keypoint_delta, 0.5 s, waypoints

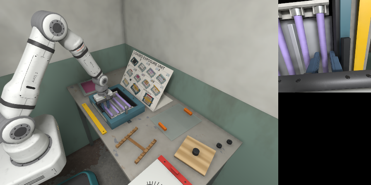R -229 700 748, 0 100 0, -79 0 -61, 25. Base. Camera 735, -1 61 79, 100 1 0

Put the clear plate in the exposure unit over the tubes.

R503460495520496517508504503 B500500500
